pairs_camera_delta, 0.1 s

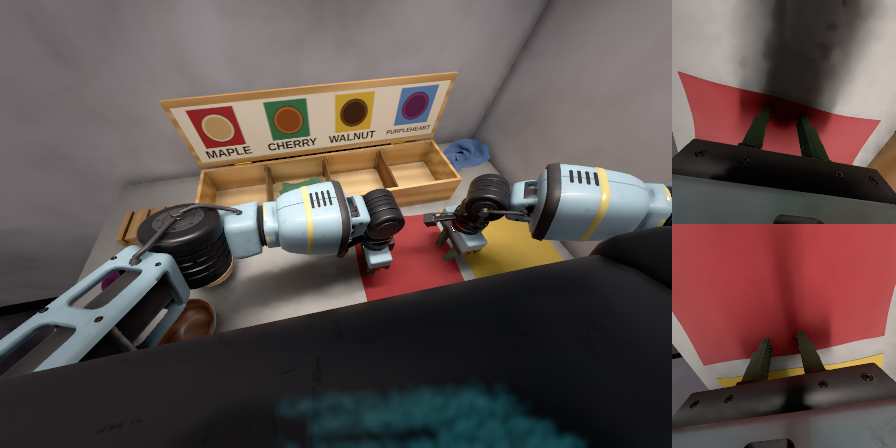R 294 68 606, 0 57 82, -20 -80 56, 36. L 84 101 583, 1 57 82, -19 -81 56, 39. Base. Head -12 55. Camera 551, 0 -57 -82

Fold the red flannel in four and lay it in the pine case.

R: position x=+0 y=+1 z=+2 rotation rx=-0.1 ry=+0.0 rz=+0.0 grip=+3 | L: position x=+0 y=+1 z=+1 rotation rx=+0.0 ry=+0.1 rz=+0.0 | base forward=+0 left=+0 turn_left=+0.0
